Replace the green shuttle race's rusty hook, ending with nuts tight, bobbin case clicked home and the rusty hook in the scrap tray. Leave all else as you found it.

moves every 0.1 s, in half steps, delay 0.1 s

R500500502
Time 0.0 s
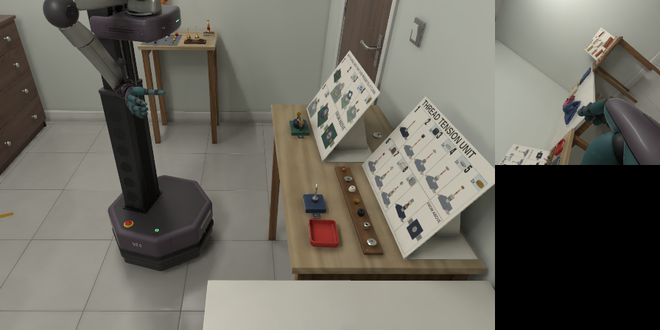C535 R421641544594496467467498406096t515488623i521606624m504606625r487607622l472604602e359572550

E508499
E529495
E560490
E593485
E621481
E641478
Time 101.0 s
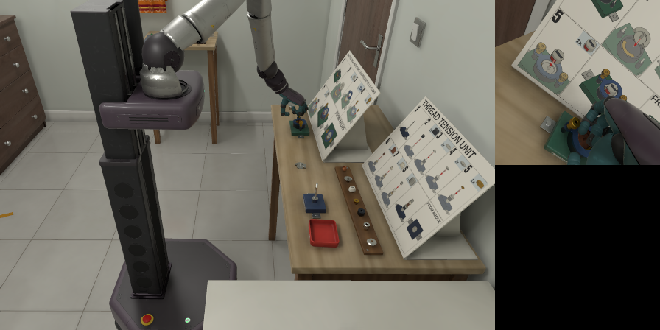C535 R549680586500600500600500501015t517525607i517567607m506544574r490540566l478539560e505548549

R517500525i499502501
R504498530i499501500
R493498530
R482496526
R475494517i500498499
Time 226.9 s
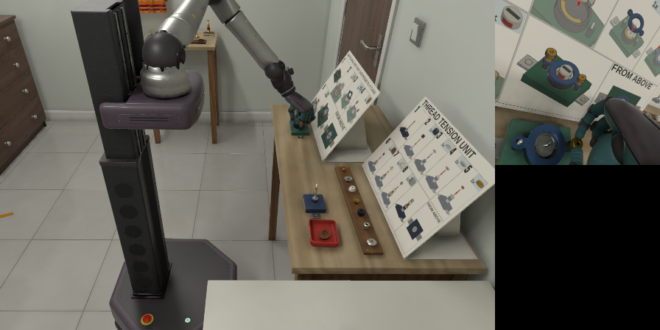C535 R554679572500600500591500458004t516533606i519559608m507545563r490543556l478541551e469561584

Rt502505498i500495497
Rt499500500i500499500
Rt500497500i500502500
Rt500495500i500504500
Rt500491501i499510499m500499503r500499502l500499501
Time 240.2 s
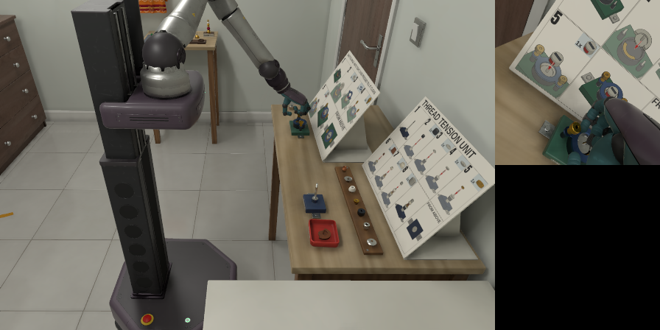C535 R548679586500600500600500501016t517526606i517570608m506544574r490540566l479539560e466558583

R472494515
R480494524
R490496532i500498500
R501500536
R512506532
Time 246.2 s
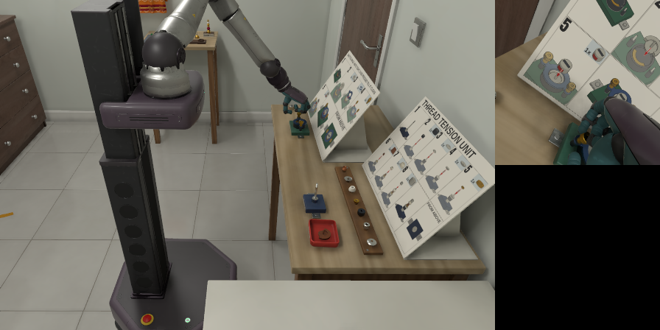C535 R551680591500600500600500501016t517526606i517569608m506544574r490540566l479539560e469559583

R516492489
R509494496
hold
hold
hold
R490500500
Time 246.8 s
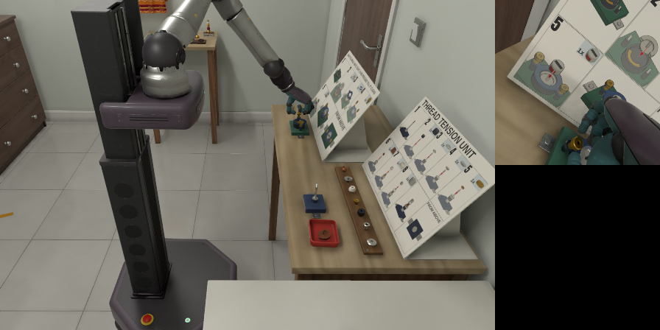C535 R554679590500600500600500500015t517526606i517568608m506544574r490540566l479539560e471558582

R480504500
R476504492
R478500482
R479498475
R474496478i500498499
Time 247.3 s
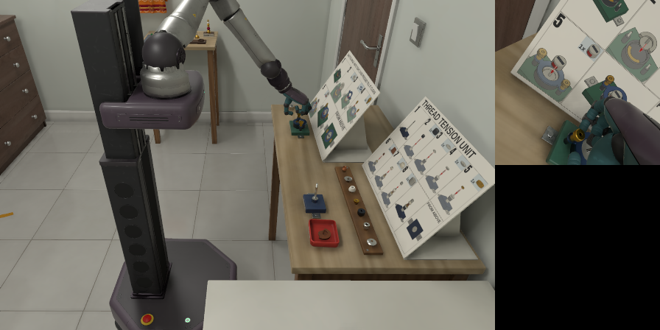C535 R550680588500600500600500500016t517526606i517570609m506544574r490540566l479539560e469558583

R468494492
R466492504
R472494515i500497499
R478494524i500497499
R490498532
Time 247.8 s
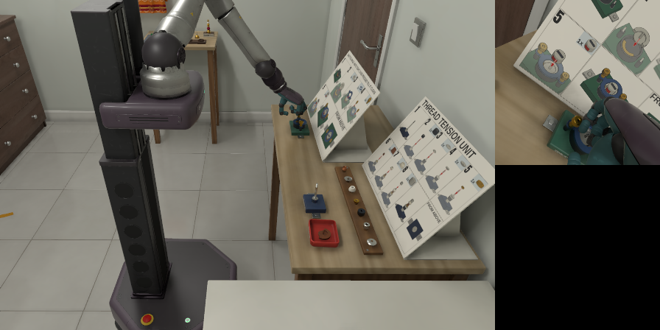C535 R545679587500600500600500499016t517526606i517568607m506544574r490540566l479539560e464557584

R499502537
R512506530
R520508521
R528506507i500501501
R529504493i500501500
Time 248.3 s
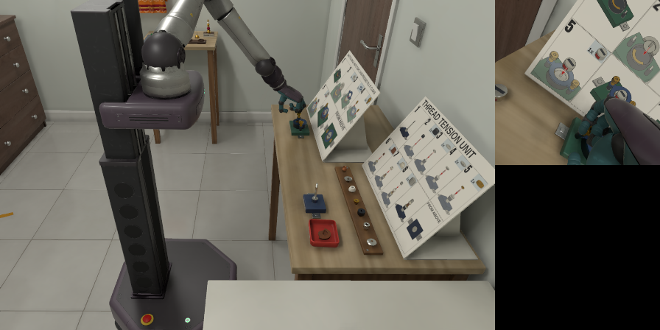C535 R548680594500600500600500500015t517526606i517567607m506544574r490540566l479539560e465559584

R523502481
R515500473i500501500
R504498469
R497498462
R483498463i499500500
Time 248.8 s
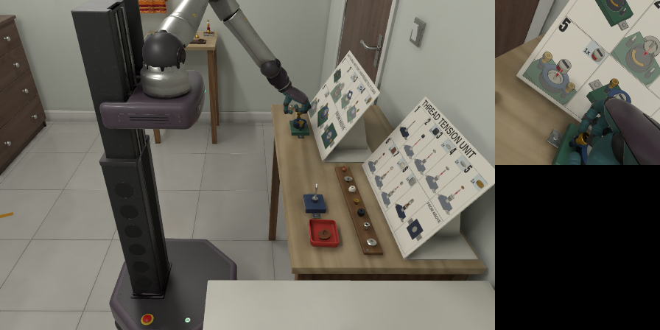C535 R551680590500600500600500501016t517526606i517570608m506544574r490540566l479539560e469559583

R475496476i499498500
R468494492
R468492504i500497500
R472494515i500497499
R480494524i500497499
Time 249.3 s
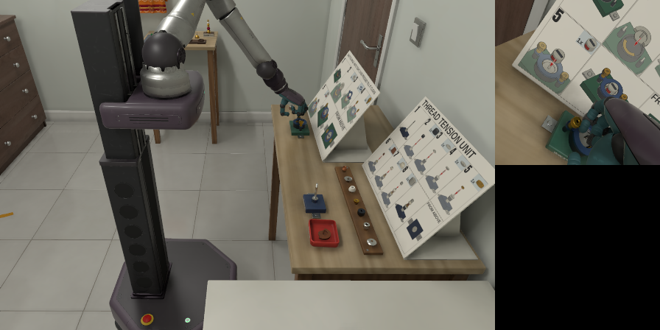C535 R546679587500600500600500500016t517526606i517570608m506544574r490540566l479539560e465557584

R490496532
R499500539
R513506534
R520508521
R527506505
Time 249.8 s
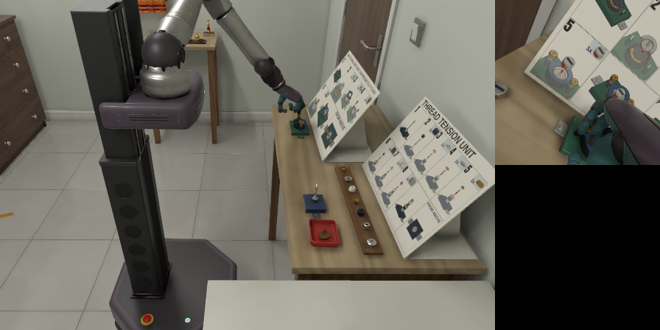C535 R546680593500600500600500500015t517526606i517567607m506544574r490540566l479539560e464559585

R527504493i500501500
R523502481
R515500473i500501500
R506498468
R497498464i499501500
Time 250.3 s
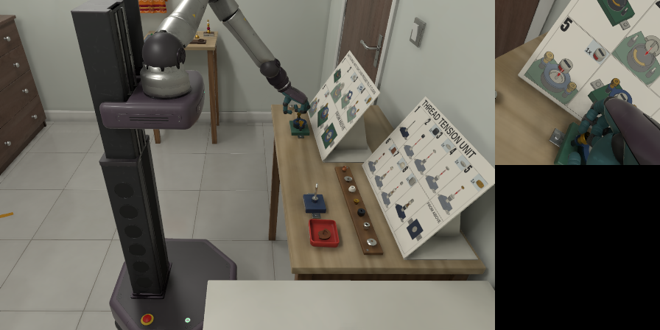C535 R551680591500600500600500501016t517526606i517569608m506544574r490540566l479539560e469559583

R484496468
R477496476
R482494481
R495496483i500497499
R513498492
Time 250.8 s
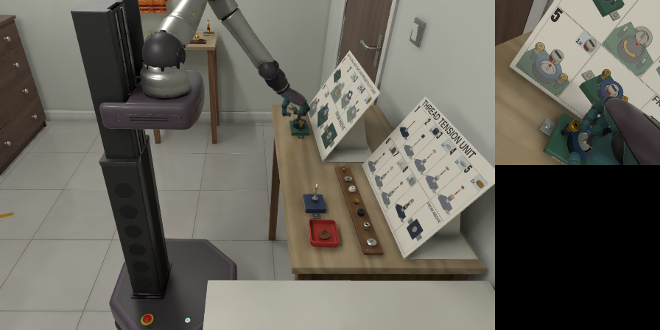C535 R548680586500600500600500500016t517526606i517569608m506544574r490540566l479539560e468558583

R525500503i500499500
R528498519
R524494528
R515492524
hold
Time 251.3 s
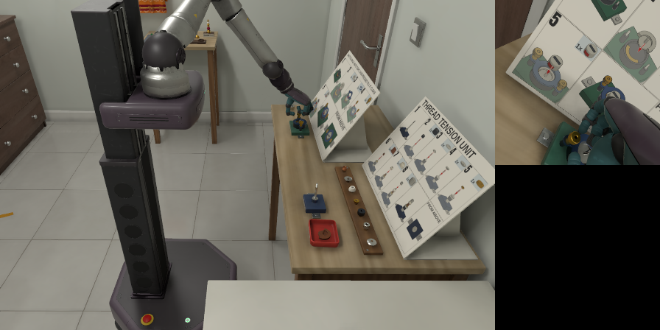C535 R553679589500600500600500500015t517526606i517568608m506544574r490540566l479539560e471558582

hold
hold
hold
R498500498500482500500t500504500i500496500
R500500498500466500500t500502499i500497499l500500499
R500500498502454500500t500504500i500496500l500499500
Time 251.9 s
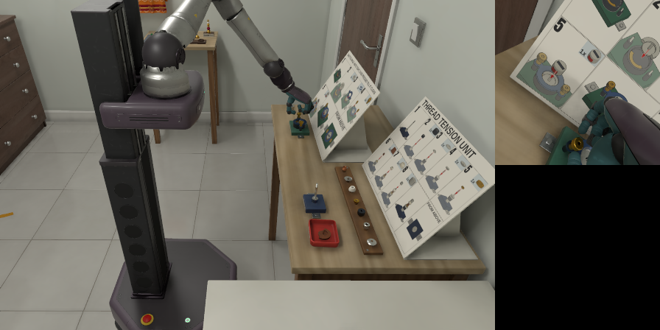C535 R554679590500600500600500508012t517528606i517566608m506544574r490540566l479539560e473557580

R500500498502450500500t500502499i500497499r500500499l500500499
R498500498502450500500t500501501i500499501r500499500l500500501
R498498500500448500500t500501499i500497499r500500499l500500499
R498498498500448500500t500499500i500500501r500500501l500500501
R498496498500448500500t501500500
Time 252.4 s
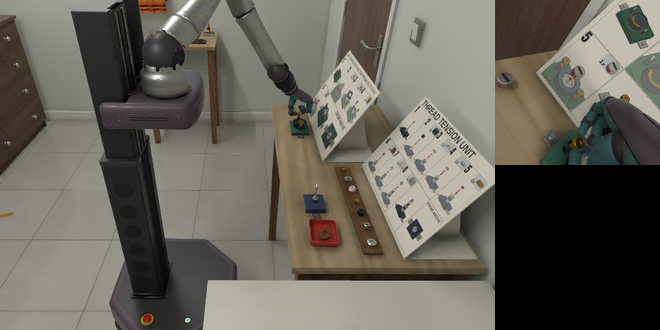C535 R554680590500600499591500542008t517530606i518563607m506544574r490540565l479539559e486552571

R500496498502450500500t500500501e564484441
R500496498502450500500
R500498498502448500500
R498498498500452500500
R498498498500464500500
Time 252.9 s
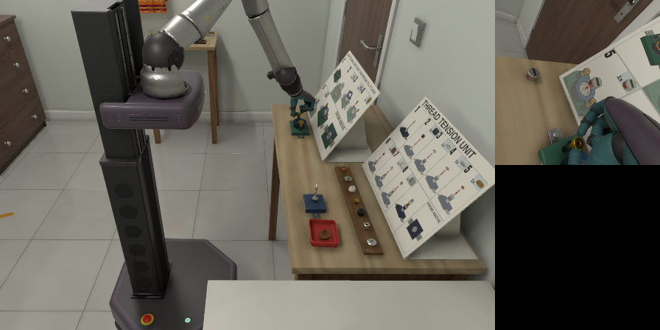C535 R554680590501600500570500572009t517530607i518564608m506544574r490540566l478539560e498549559

hold
hold
Rt500505500i500495500
hold
Ri501494500
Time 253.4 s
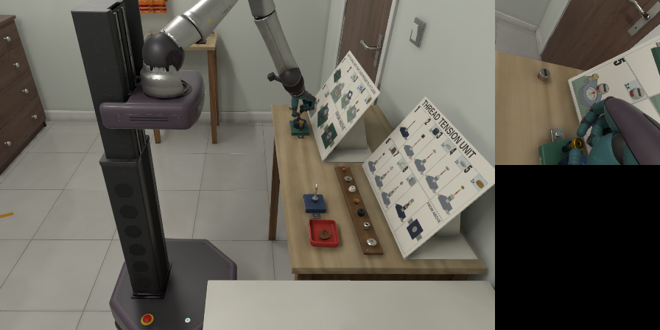C535 R554680590501600500563500577006t517532607i518562608m506544574r490540566l478539560e501549556

Rt500498499i501494499
Rt501501498i501496498r500500499l500500499
Rt501506496i501493495m500500497r500500497l501500497
Rt501511495i502492494
Rm500500497r500500497
Rt501510495i502489494m500500497r500500497l501500497
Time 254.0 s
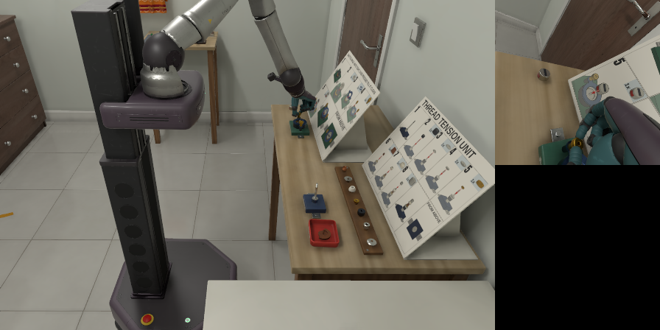C535 R554680590500600500564500577004t518533606i519559608m507544571r490540564l479539557e501549556

Rm500500497
Rm500500497r500500497
Rm500500497r500500497l500500498
hold
R498498498500510500500m500500497r500501497l500500498
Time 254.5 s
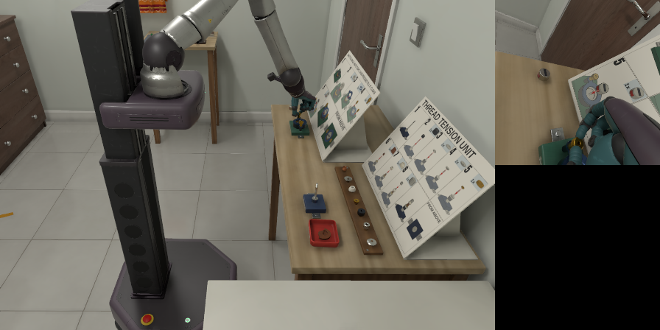C535 R554680590500600500564500577003t518533606i518559608m507544567r490540560l479539554e501549556

R498498498500530500500
R498498498502546500500m500500497l500501498
R498498498502556500500
R498498498500560500500m500501498r500501499
R498498498500562500500
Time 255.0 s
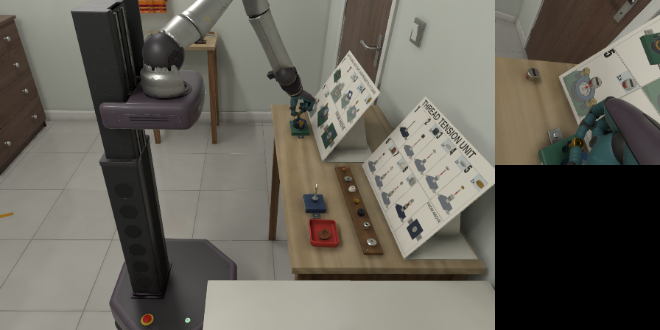C535 R554680590500600500580500559003t518533606i518559608m507544563r490541557l479540552e492550565

R498498498500562500500l500501499
R498498498500562500500r499501499
R498498498500562500500
R498498498500564498500
R496498499500564498500
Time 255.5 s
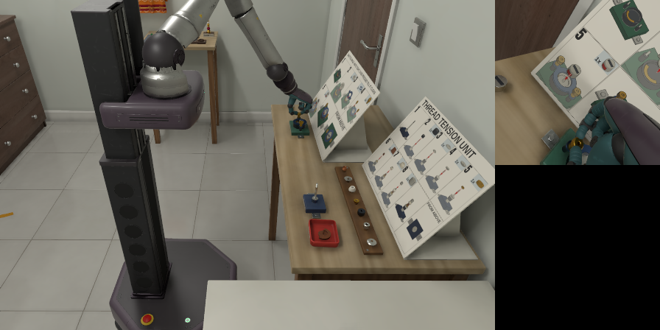C535 R554680590499600500598500520004t518533606i518559608m507545563r490542556l478541551e477556578

R496498499500562498500
R496498499500562500500
R496498499500562500500e453546531
R496498499500552500500
hold
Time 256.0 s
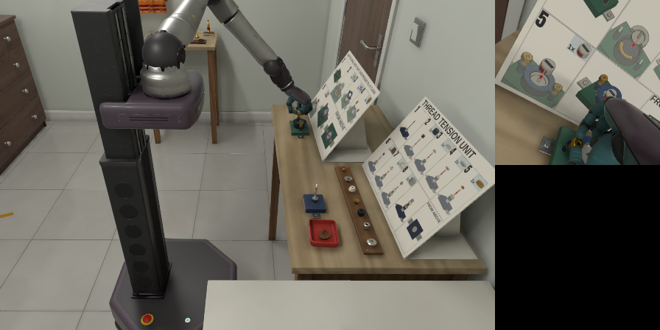C535 R554680590500600500597500476004t518533606i518559608m507545563r490542556l478541551e465564586

hold
R498498498500506500500
hold
hold
hold
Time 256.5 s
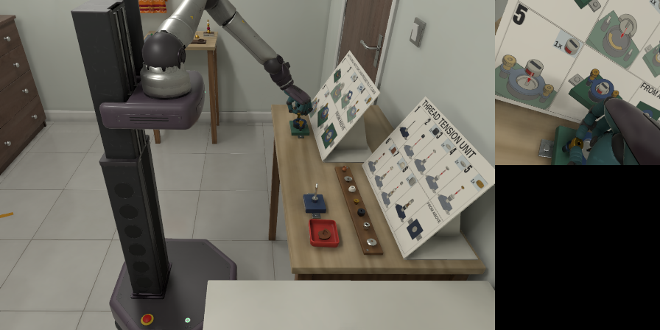C535 R554680590500600500594500466004t517533606i518559608m507545563r490542556l478541551e464566587

R498498498500520500500
R496498499500542500500
R496498499500560500500
R496498499500562500500
R496498499500546500500
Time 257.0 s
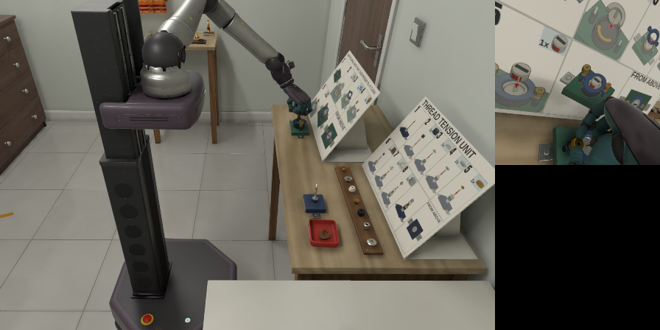C535 R554680590500600500582500443004t517533606i518559608m507545563r490542556l478541551e463571589

hold
hold
hold
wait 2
R498498498
hold
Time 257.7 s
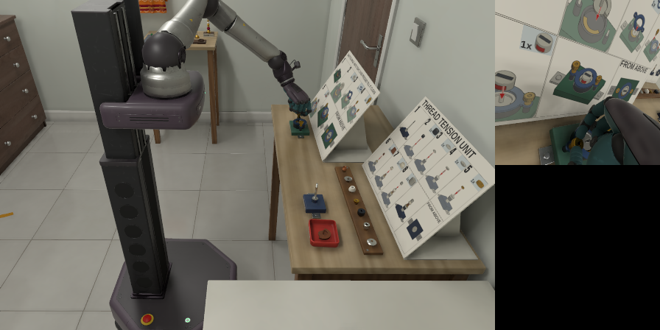C535 R554680590500600500575500434004t517533606i518559608m507545563r490542556l478541551e463573589

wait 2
Rt501506498i502493496r500501500
Rt500501500i500499500r500501500
Rt500498500i500502500r500499500
Rt500496500i499504500r500499500
Rt500491500i499509499m500499502r500499501l500499501
Rt500494500i499509499m500499506r500499504l501498503
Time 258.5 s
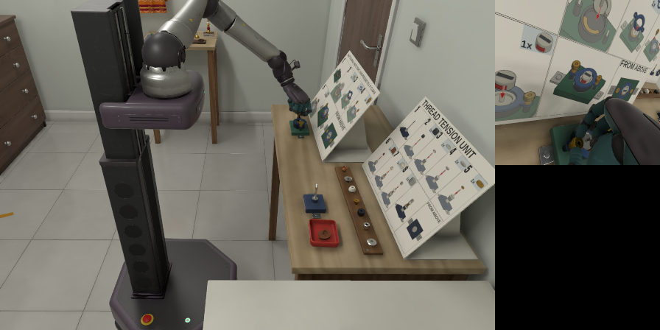C535 R553680590500600500575500434008t517531606i518562608m507545563r490542556l478541551e463573589

Ri499505499m500498507l501499505
Rm500499507r500499507l501499504
Ri500499500m500500506
Rr500500504l500500503
Rr500500502l500500503
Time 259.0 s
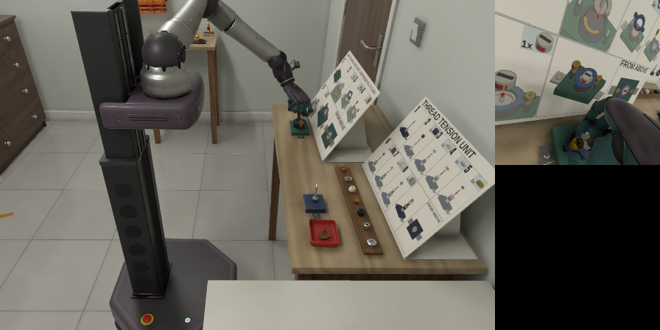C535 R553680590500600500575500434015t517525606i517568608m507543572r490540564l479539556e463573589

Rr500500502
Rm500500501l500500502
hold
Rt500504500i500497500
R498498498500488500500t500502499i500498499
R498498498500472500500t500502500i500498500
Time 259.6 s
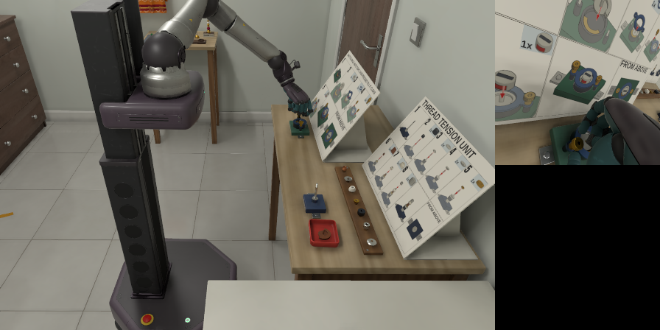C535 R553680590500600500575500434013t517527606i517567608m507543574r490540566l478539559e463573589

R498498498500460500500t500501499i500498499
R497498496500454498500t500500501i500498501
R498498498500452498500t500502499i500497499m500500499
R498498498500450500500t500501501i500500501m499500500
R498498498502450500500
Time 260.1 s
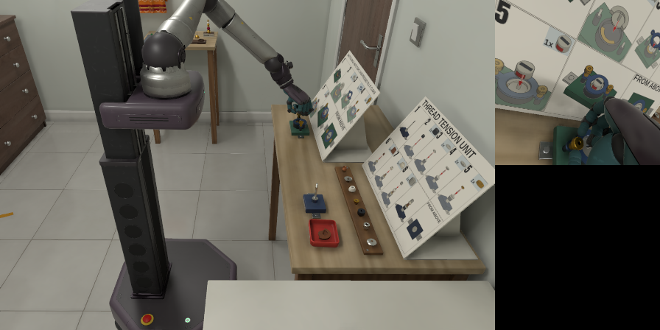C535 R553680590500600500592500461009t517529606i518564607m506543574r490540566l478539559e463567588

R500498498502450500500m500500501
R500498498502452500500
R500498498500452500500
R500498498500452500500
R498498498500450500500
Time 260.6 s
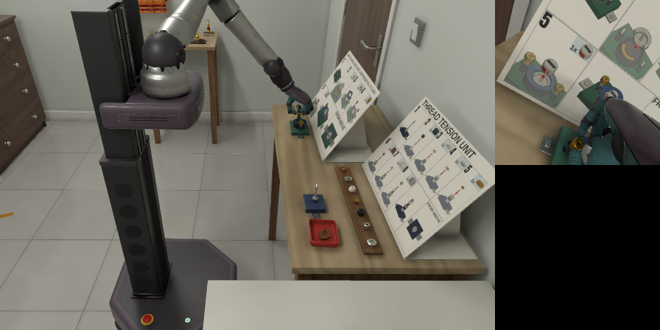C535 R554680590500600500600500495010t517530607i518565608m506543575r490540566l478539559e470560583

R498498498502450500500
R498498498502450500500
R500498498502452500500
R500496498500452500500
R498496500500464500500
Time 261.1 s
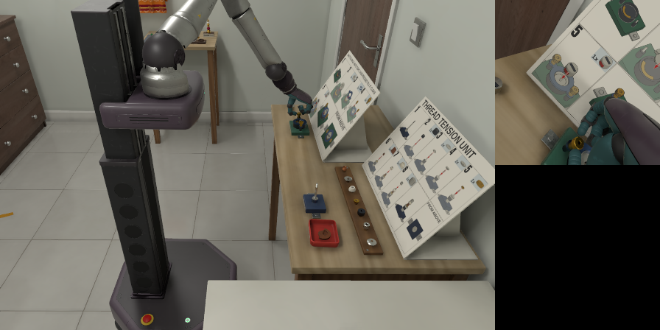C535 R554680590500600500596500529010t517530607i518565608m506543575r490540566l478539559e481554575

R498496498502478500500
hold
Rt500503500i500496500
Rt500505500i500495500
R500498498500500500500i500494500
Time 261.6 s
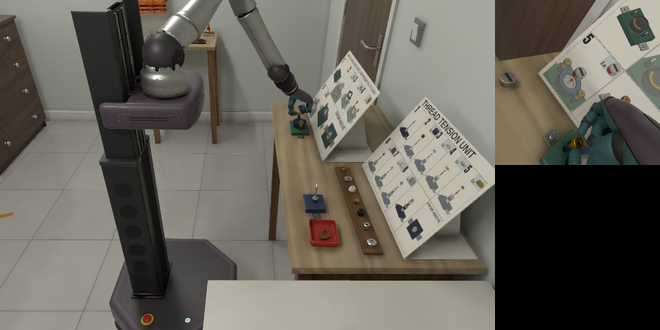C535 R554680590500600500592500538006t517532607i518562608m506543575r490540566l478539559e485552571

Ri501494500
Rt500497499i500499499
Rt501501498i501497498m500500499r500500499
R498500498t501506496i501494496m500500497r500500497l501500497
Rt501510496i502491495
Rm500500497r500500497
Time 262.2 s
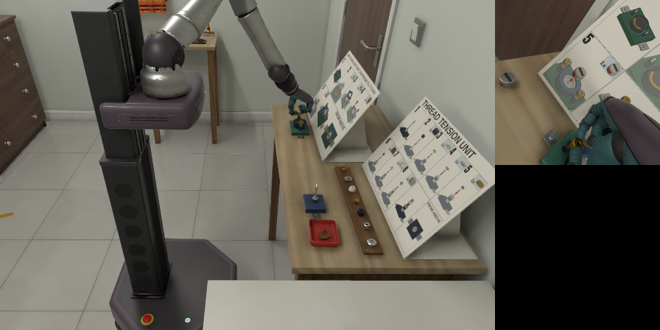C535 R554680590500600500592500538004t518533606i518559608m507543573r490540564l479539558e485552571

Rt501509496i502489495m500500497r500500497l501501498
Rm500500497l501501498
Rm500500497r500500497l500500498
Ri502489494m500500497r500500497l500500498
hold
